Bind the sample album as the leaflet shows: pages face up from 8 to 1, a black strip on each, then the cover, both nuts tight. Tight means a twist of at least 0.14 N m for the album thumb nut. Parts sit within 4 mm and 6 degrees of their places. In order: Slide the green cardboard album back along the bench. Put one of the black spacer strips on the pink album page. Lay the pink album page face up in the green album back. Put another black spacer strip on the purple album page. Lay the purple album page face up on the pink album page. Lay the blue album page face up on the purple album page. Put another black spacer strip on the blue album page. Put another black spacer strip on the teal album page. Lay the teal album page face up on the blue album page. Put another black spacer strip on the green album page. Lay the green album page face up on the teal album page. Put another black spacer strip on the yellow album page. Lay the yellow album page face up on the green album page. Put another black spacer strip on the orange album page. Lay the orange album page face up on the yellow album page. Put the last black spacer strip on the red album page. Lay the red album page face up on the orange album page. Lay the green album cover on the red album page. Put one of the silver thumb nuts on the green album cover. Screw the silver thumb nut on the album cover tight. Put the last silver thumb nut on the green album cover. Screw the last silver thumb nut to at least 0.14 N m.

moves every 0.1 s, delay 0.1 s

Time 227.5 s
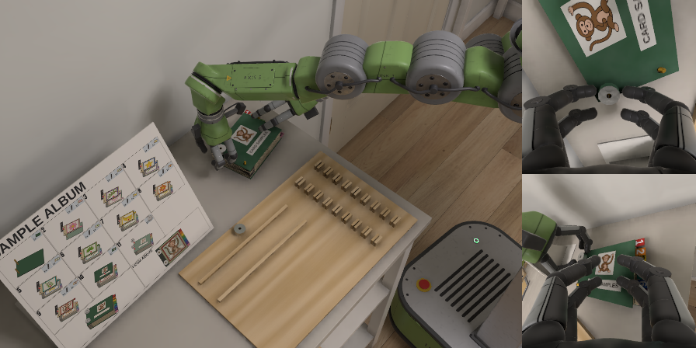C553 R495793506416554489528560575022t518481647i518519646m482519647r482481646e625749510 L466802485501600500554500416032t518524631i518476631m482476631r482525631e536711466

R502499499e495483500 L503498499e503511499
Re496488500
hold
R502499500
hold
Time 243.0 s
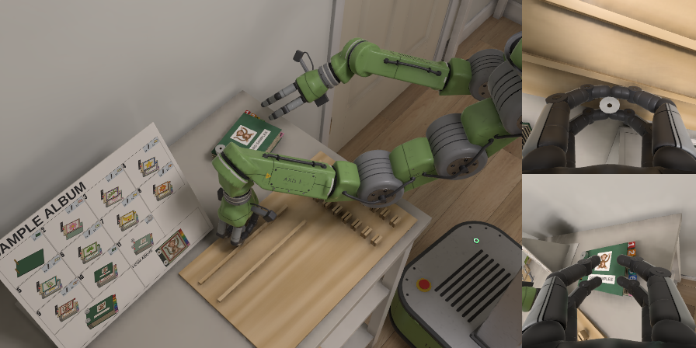C553 R500788510417554484524560577022t518481647i518519646m482519647r482481646e630763513 L482809435500600500450500414000t518508630i518496630m482494630r482506631e557766440

R490511491500493500500 L501484500r500492496
R498511496 L502482500499500500500i500505497
R501508498500499500500 L502484500499496500500
R502506499 L502490500500478500500
R502506500m500501500 L502496500501457500500
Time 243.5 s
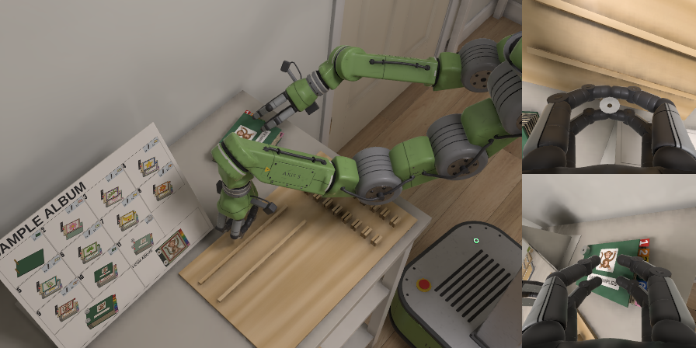C553 R495793506419554477518559578022t518481647i518519646m482517646r482481646e623755513 L482802435499600500460499408000t518508630i518496630m482495631r482506631e556763440

R502506500 L501499500501445500500
Rm500504501 L500499500500443500500t500496498i500506496m500508496r500491495
Rm500506502 L501499499500443500500i500507496m500509495r500490495
Rm500507502 L501499500500442500500t500495497i500508495r500490494
Rm500508502 L502499500500442500500
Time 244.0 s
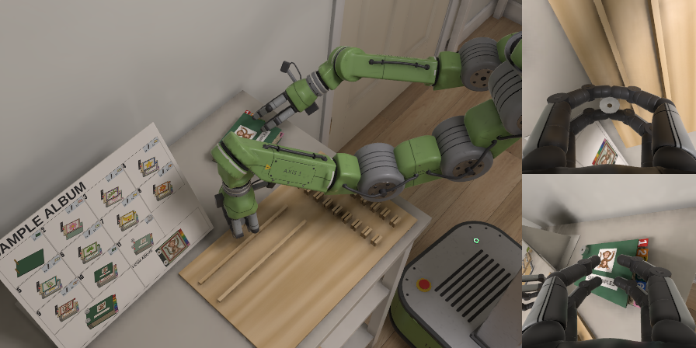C553 R495794506419554477518559579022t518481647i518519646m482515645r482481646e623755514 L482802435500600500547500412000t518507630i518496630m482495631r482506631e556761440

L501499500500442500500
Rm500509503 L501499500500443500500
Rm500510503 L501499500501443501500e502494500
Rm500511503 L501499500500443501500
Rm500511503 L501499500500443500500e501495500
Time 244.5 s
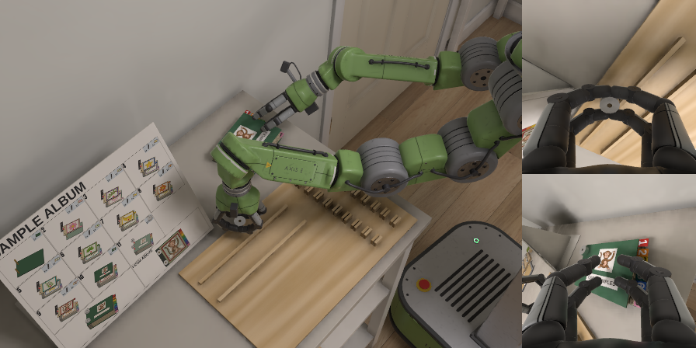C553 R495794506419554477518559579022t518481647i518519646m482515645r482481646e623754514 L482802435500600500600500494000t518507630i518496630m482495631r482506631e557757440

Rm500512503 L501499500500443500500
L501499500500443501500
Rm500513503 L501499500500442501500
R503505499m500514504 L502498504501445501500e501494501
L505496521501458500500e502497509
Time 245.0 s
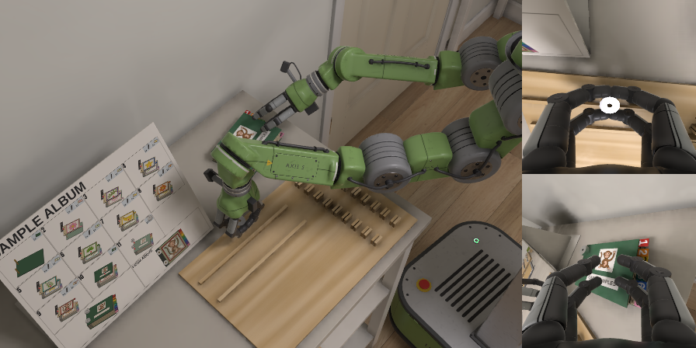C553 R495794506419554477518559579022t518481647i518519646m482516646r482481646e623754514 L482801435499600500557501582000t518507630i518496630m482495631r482506631e558753441

Rm500514504e500501500 L508494541500472500500
Rm500514503 L509492553499479500500
Rm500514503 L510492555500481500500
Rm500515503 L509490553501482500500
L510493551501483500500
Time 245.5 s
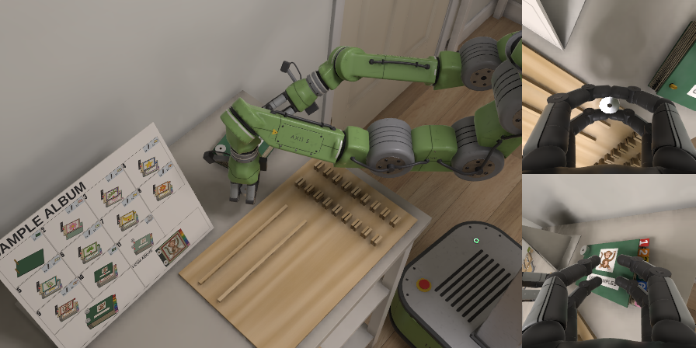C553 R495794506419554477518560578022t518481647i518519646m482517646r482481646e623754514 L486798457499600499512501599000t518507630i518496630m482495631r482506631e562751449

Rm500516503 L509493545500484500500
Re499499500 L507494539500486499500e501485516
Rm500516503 L505495529501490499500e499486512
Re499499500 L504496520501493500500t500496498i500507496r500491495e500488508
Rm500517503 L503497511t500497498i500505497m500507496r500493496e501492504
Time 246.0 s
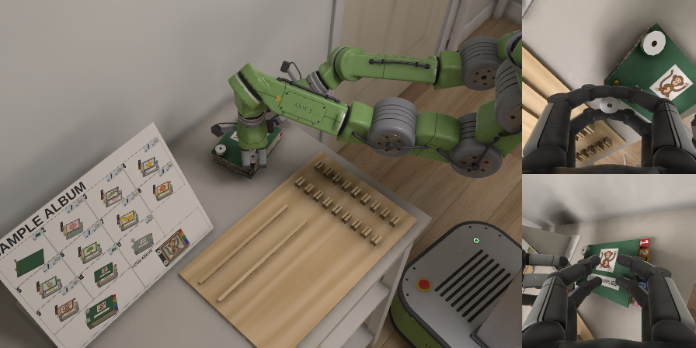C553 R495793506419554477518560578022t518481647i518519646m482518646r482481646e623754513 L489796477500600500488500599000t518507630i518496630m482495631r482506631e563746458

Rm500517504 L502499505500498500500e500494502
Re500501500 L501499502
Rm500517504
hold
hold
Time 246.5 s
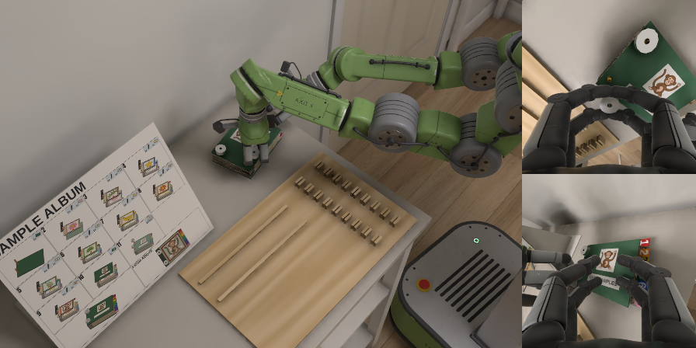C553 R495793506419554477517560578022t518481647i518519646m482518646r482481646e623754513 L490795479500600500486500599000t518507630i518496630m482494631r482506631e564743459

Rm500518503
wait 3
Rm500518504
Rm500519504 L500500500
hold
L500500500
hold
hold
L498501500t500496498i500507496m500509495r500490495
L495503499500501500500t500491494i500513490m500515490r500484489
Rm500519503 L491505498500502500500t500487491i500519485m500521484r500478484
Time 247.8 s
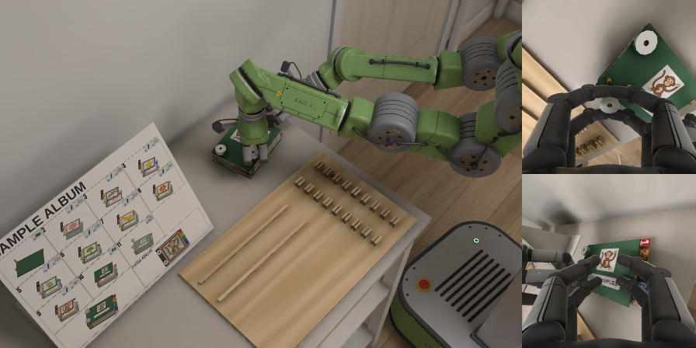C553 R495793506419554477517560578022t518481647i518519646m482519647r482481646e623754513 L489796479500600500486500599000t518507630i518497630m482495631r482505631e563743459

L489506497
L491506498500502500500i500520485m500521485
L494506499t500485489i500522482m500523482r500477482
L497506499t500487490i500520484m500521484r500480484
Rm500520503 L500506499500500501500
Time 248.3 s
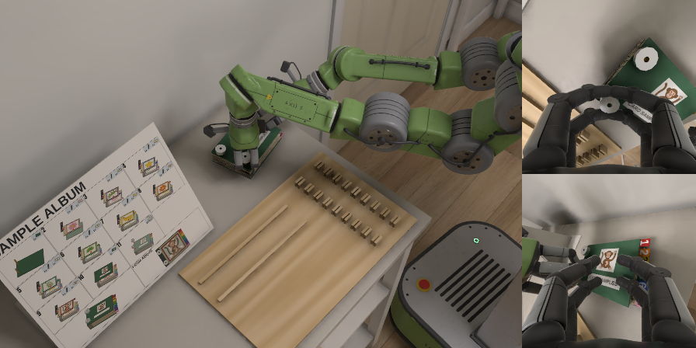C553 R495793506419554477518560578022t518481647i518519646m482518646r482481646e623754513 L484799478500600500489500599000t518507630i518496631m482496631r482504631e559743460

L501504500
L501504501
hold
hold
L501501500500522500500t501484488i500523480m500524480r500476480
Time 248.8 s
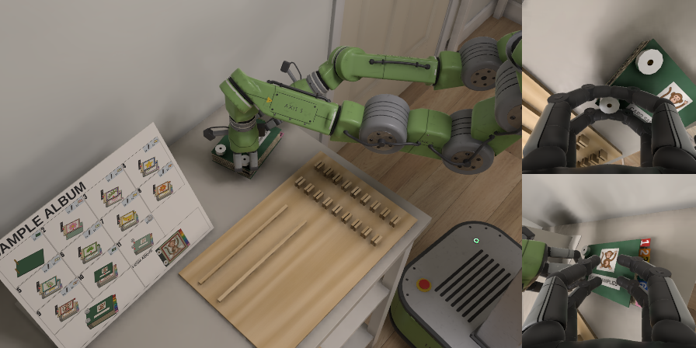C553 R495793506419554477517560578022t518481647i518519646m482519647r482481646e623754513 L484801478500600500489500599000t518507630i518496631m482496631r482504631e559745460

L500501500500545500500t501482487i500525478m500526477r500474477
L501501500500556500500t500482485i500527476m500527475r500473475
L501500500500556500500t500487491i500519485m500521483r500479483
L501500500499557500500t500489492i500516487m500518486r500482486
Rm500520504e500499500 L501501500499557500500t500490493i500515488m500517487r500483487e497511501
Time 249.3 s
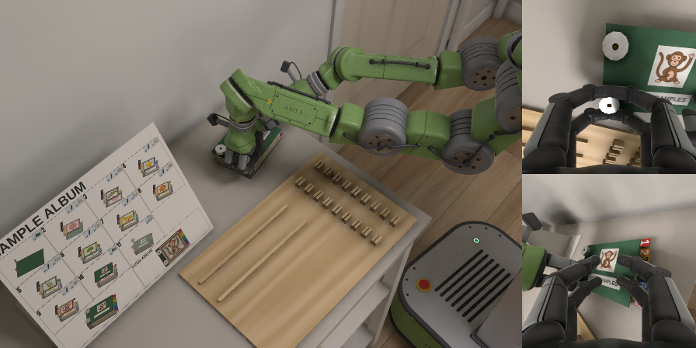C553 R495793506419554477517560578022t518481647i518519646m482519646r482481646e623754513 L484801478499600500563500577000t518505630i518498630m482496631r482504631e559748460

L501501500500557500500t500491493i500514489m500516488r500484488
L501501500500556500500
L501501500499556499500
L501501499499557499500
Re501500500 L501501499500557500500e497510500
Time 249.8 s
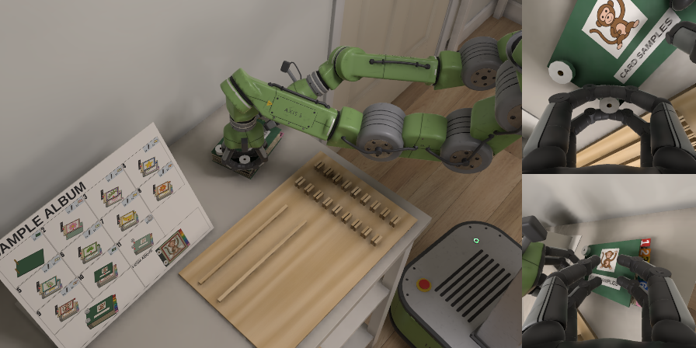C553 R495793506419554477517560578022t518481647i518519646m482519647r482481646e623754513 L484801478500600499599500488000t518505630i518498630m482496631r482504631e558752460

Rm500519503 L501501499500556500500
L501501499499556500500
L501501499499557500500
L501501499499557499500
L501501499500557499500
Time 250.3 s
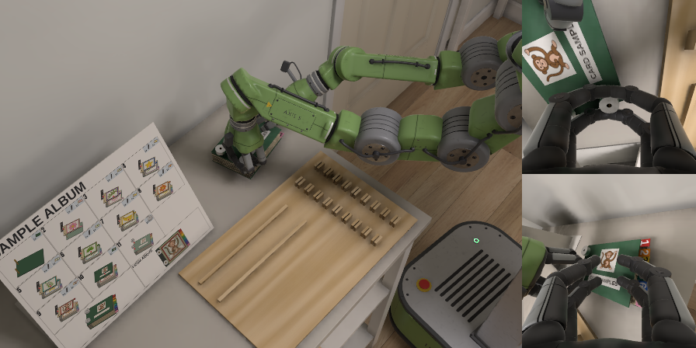C553 R495793506419554477517560578022t518481647i518519646m482519647r482481646e623754513 L484801478499600500551500414000t518505630i518498630m482496631r482504631e558755460

L500501499500557500500
Re500499500 L500501499500556500500e497509500
L501500499499556500500
Rm500518503 L500501499499557500500
L500501499499557500500
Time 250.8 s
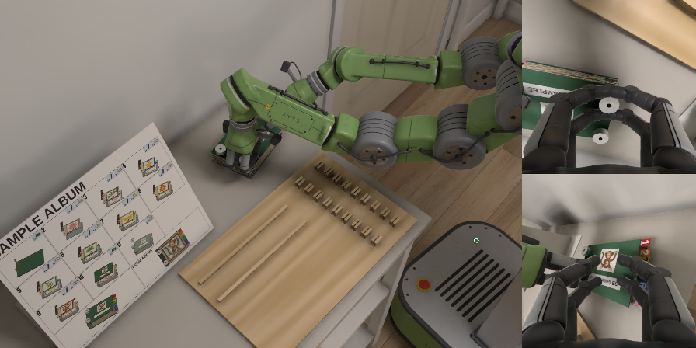C553 R495793506419553477517560578022t518481647i518519646m482519647r482481646e623754513 L484801478499600500455500411000t518505630i518498630m482496631r482504631e557759460

L501500499500557500500
L500501500500556499500
L500501499499556500500
L501500499499557500500
L501500500500557500500i500515488m500517487r500483487
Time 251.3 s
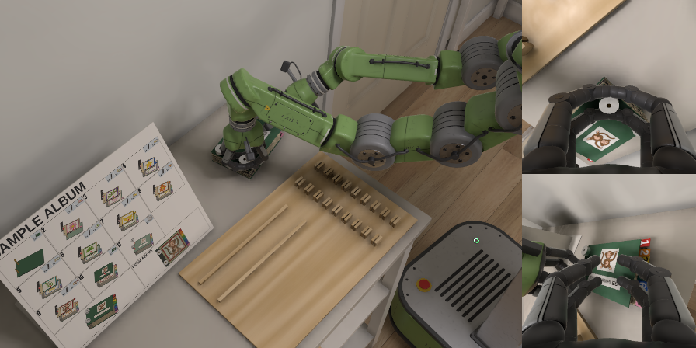C553 R495793506419554477517560578022t518481647i518519646m482519647r482481646e623754513 L484801478499600500400499501000t518505630i518498630m482496631r482504631e556761460

L500501500500556499500i500514489m500516488r500484488
L500501500500552500500
L501500500500534500500t500496495i500508493m500510492r500490492
L501500500500514500500t500505499i500496498m500498497r500502497
Rm500517502 Lt500511501i500487500m500489499r500511499
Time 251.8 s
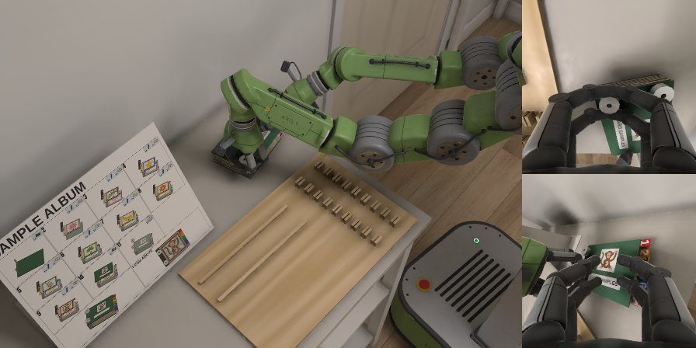C553 R495793506419554477517560578022t518481647i518519646m482519647r482481646e623754513 L484801478499600500430500571000t518505630i518498630m482496631r482504631e556762460

L500500500i500486502m500488501r500511501
Lt500508502i500488502m500490502r500510502
Rm500518503 Li500495501
Lr500502500
L501499500500496500500
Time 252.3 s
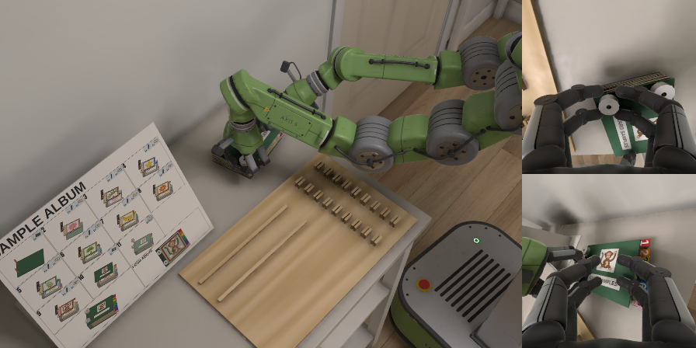C553 R495793506419554477517560578022t518481647i518519646m482519646r482481646e623754513 L484802478500600500432500573015t518516631i518484631m482484630r482516631e556762460

Rm500518504 L501499500500478500500
L501499500500457500500
L501499500500445500500e500499500
L501499500500443500500
L501499500500443500500
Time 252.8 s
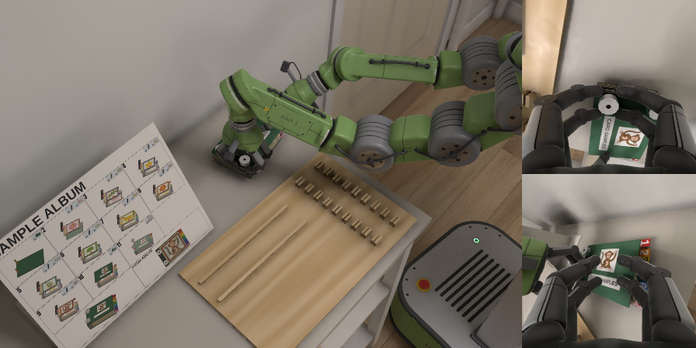C553 R495793506419554477517560578022t518481647i518519646m482519647r482481646e623754513 L484802478500600500405500531016t518516631i518484631m482484631r482516631e556761460

L501499500500444500500
L502500500500444500500
L501499500500443501500e501497500
Rm500517504 L501500500500443500500
L500499500500443500500
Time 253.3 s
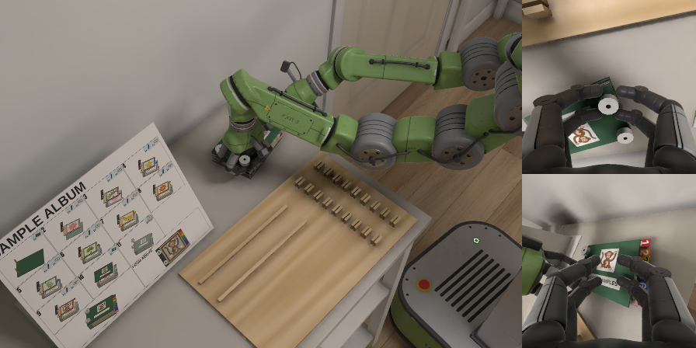C553 R495793506419554477517560578022t518481647i518519646m482519647r482481646e623754513 L484802478499600500431499428016t518516631i518484631m482484631r482516631e557759460

L501499500500444500500
L501499501500443501500e501496500
L501500500500443501500
L501500500501443500500
Rm500518503 L501500500501444500500
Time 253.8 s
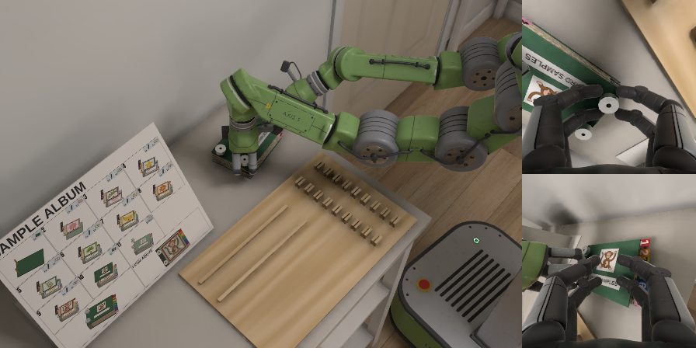C553 R495793506419554477517560578022t518481647i518519646m482519647r482481646e623754513 L484801478499600499515499401016t518516631i518484631m482484631r482516631e557757460

L500499500500443500500e500494500
L501499500500443500500
L501499500500444500500
L501499500500444501500
L501499500500443501500e502494500
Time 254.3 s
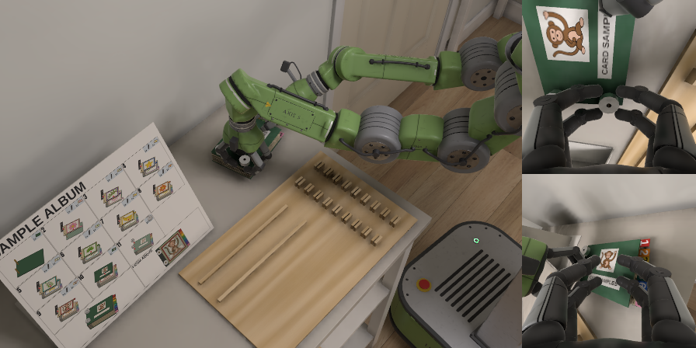C553 R495793506419554477517560578022t518481647i518519646m482519647r482481646e623754513 L484802478500600499595500469016t518516631i518484631m482484631r482516631e558752460

L501500500501443501500
L501500500501444500500
L501500500500444500500
L500499500500443500500e500492500
L501499500500443500500
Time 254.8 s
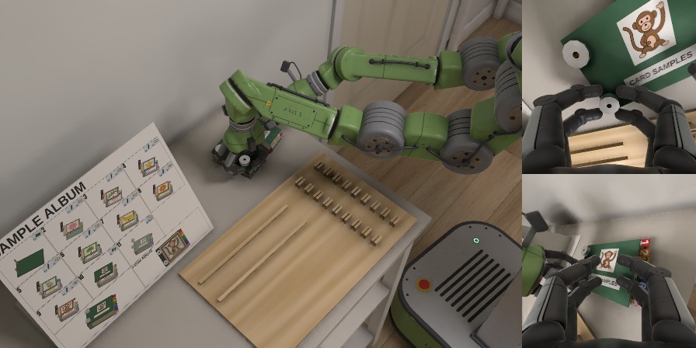C553 R495793506419554477517560578022t518481647i518519646m482519647r482481646e623754513 L484802478500600500577500564016t518516631i518484631m482484631r482516631e559748460

L501499500500443501500
L501499500500443501500
Rm500518502 L501499500500447500500e499493500
L501499500500466500500
hold
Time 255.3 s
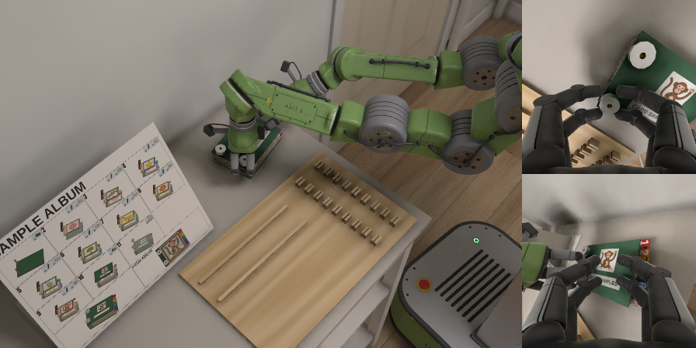C553 R495793506419554477517560578022t518481647i518519646m482519647r482481646e623754513 L484801478500600500497500600016t518516631i518484631m482484631r482516631e559744460

Rm500518503 L501500500500498500500
Lt500496500i500503500m500503500r500497500
Lt500494500i500505500m500505500r500495500
Li500505500m500505500r500495500
Rm500518504 Lt500496500i500505500m500505500r500495500
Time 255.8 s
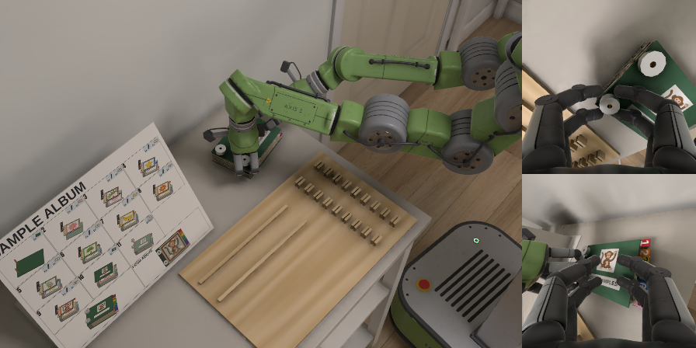C553 R495793506419554477517560578022t518481647i518519646m482519646r482481646e623754513 L484802478500600500486500599010t518513631i518486631m482486631r482514631e559744459

Lt500497500i500505500m500505500r500495500
Lt500497500i500505500m500505500r500495500
Lt500496500i500505500m500505500r500495500
Lt500497498i500505497m500505497r500495497
Lt500491492i500515489m500515489r500485489
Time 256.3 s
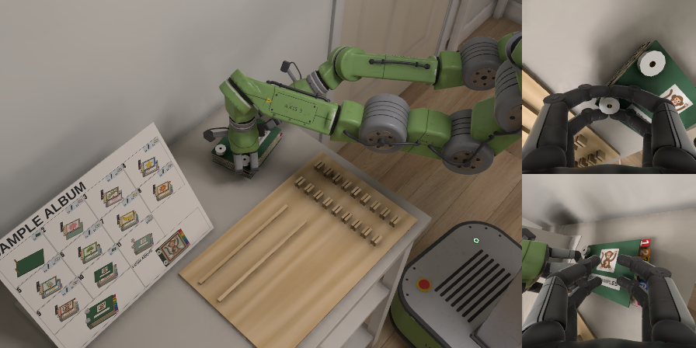C553 R495793506419554477517560578022t518481647i518519646m482519646r482481646e623754513 L484802478500600500486500599000t518508631i518493631m482493631r482508631e559744460

Lt500485486i500523479m500523480r500477480
Lt500484486i500524479m500524479r500476479
Lt500483487i500525480m500526479r500474479
Lr500476480
hold
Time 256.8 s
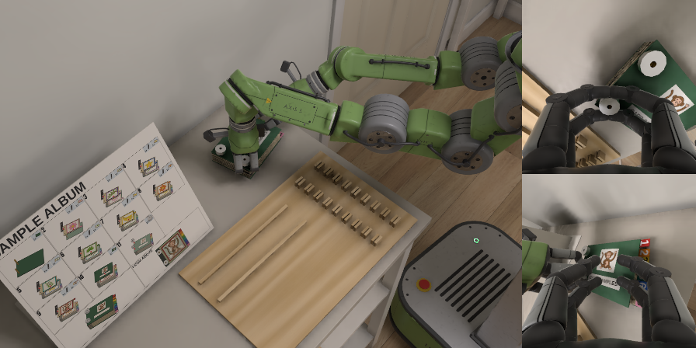C553 R495793506419554477517560578022t518481647i518519646m482519646r482481646e623754513 L484802478500600500486500599000t518506629i518496629m482495629r482505629e559744460

Lt500483487i500525479r500475479
Rm500518504 L500498500500504500500
L501499500500522500500
L501499500500543500500t500484488i500524481m500524480r500477480
L501499500500554500500t500487490i500520484m500521484r500480484
L501499500500556500500t500485489i500523482m500523482r500477482
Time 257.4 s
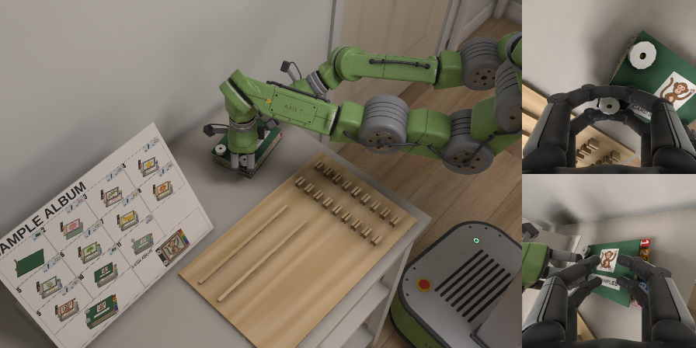C553 R495793506419554477517560578022t518481647i518519646m482519647r482481646e623754513 L484802478500600499526501597000t518505630i518497630m482496630r482505630e559746460

Re499499500 L501499500500557500500t500483487i500525479m500525479r500475479e498512500
L501500500500557500500t500484488i500523481m500523481r500476481
L501500500500557500500t500489492i500517487m500517487r500482487
L501500500500557500500t500490494i500514490m500515490r500485490
L501500500500557499500m500514490
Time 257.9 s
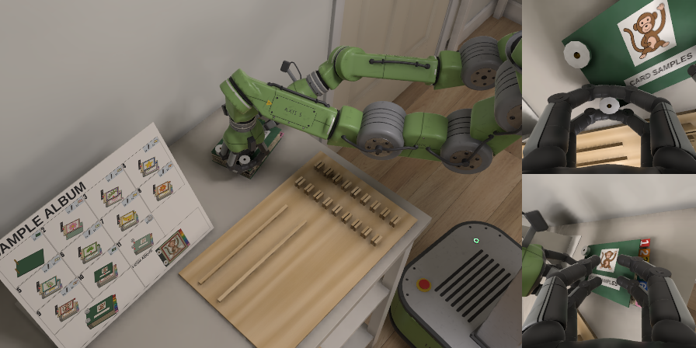C553 R495793506419554477517560578022t518481647i518519646m482519647r482481646e623754513 L484801478499600500592501539000t519504631i518497631m482496631r482505631e559750460

L501500499499556499500t500491494i500513491m500513491r500486491
Re499499500 L501500499500556500500t500494496i500509494m500509494r500490494e497510501
L501500499500557500500
L501500499500557500500r500491494
L501500500499557500500
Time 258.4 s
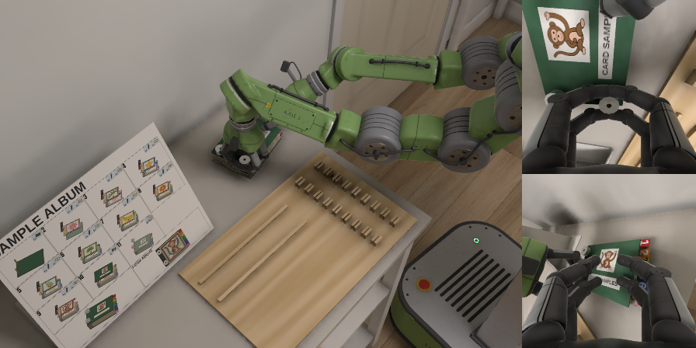C553 R495793506419554477517560578022t518481647i518519646m482519647r482481646e623754513 L484801478500600500576500435000t519504631i518496631m482496631r482504631e558755460

Rm500518503 L500500500499557500500
L500500500500557500500
L501500499500556500500
Rm500517503 L501500499500556500500
L501500500499557500500i500509494
